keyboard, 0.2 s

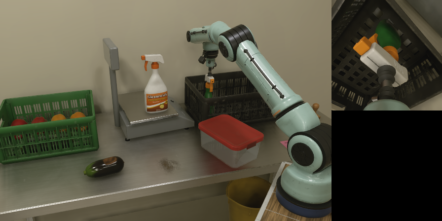R 198 546 1444, 0 100 -1, -95 0 31, 40. Camera 777, -1 45 89, 100 2 0

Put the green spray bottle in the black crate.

> r17 s2
